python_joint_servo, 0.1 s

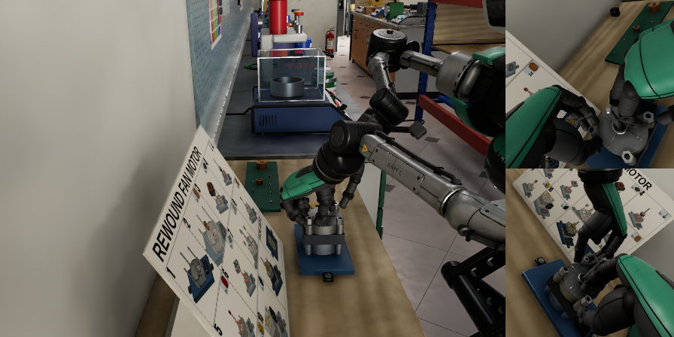R joints 120 51 -110 137 49 -54 76, 433 -29 951, 15 13 -98, 87 46 19, 19, tips 15 30 124, 24 64 126, 6 64 125, -10 40 64, -22 40 56. L joints 94 47 -81 113 76 -62 41, 492 31 951, -13 -15 -98, -85 53 4, 15, tips 16 -32 124, 24 -63 126, 6 -62 125, -10 -40 59, -22 -41 53. Torso joints 211. Base. Camera 573 762 1363, 3 -92 -39, -100 -2 -3
right.servo_j([2.090, 0.895, -1.927, 2.392, 0.858, -0.941, 1.320])
right.gripper.move(0.019)
right.move_thumb(0.015, 0.030, 0.124)
right.move_index(0.024, 0.064, 0.126)
right.move_middle(0.006, 0.064, 0.125)
right.move_ring(-0.010, 0.040, 0.064)
right.move_little(-0.022, 0.040, 0.056)
left.servo_j([1.639, 0.819, -1.416, 1.980, 1.321, -1.074, 0.715])
left.gripper.move(0.015)
left.move_thumb(0.016, -0.032, 0.124)
left.move_index(0.024, -0.063, 0.126)
left.move_middle(0.006, -0.062, 0.125)
left.move_ring(-0.010, -0.040, 0.059)
left.move_little(-0.022, -0.041, 0.053)
torso.move(0.211)
base.move(0.000, 0.000, 0.000)

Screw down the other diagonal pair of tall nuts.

right.servo_j([2.141, 0.964, -1.996, 2.330, 1.078, -0.660, 0.802])
right.move_middle(0.006, 0.063, 0.125)
right.move_ring(-0.010, 0.040, 0.066)
right.move_little(-0.020, 0.038, 0.058)
left.servo_j([1.686, 0.743, -1.446, 2.005, 1.162, -1.273, 1.156])
left.gripper.move(0.017)
left.move_thumb(0.015, -0.031, 0.124)
left.move_middle(0.006, -0.064, 0.125)
left.move_ring(-0.010, -0.040, 0.062)
left.move_little(-0.021, -0.038, 0.057)
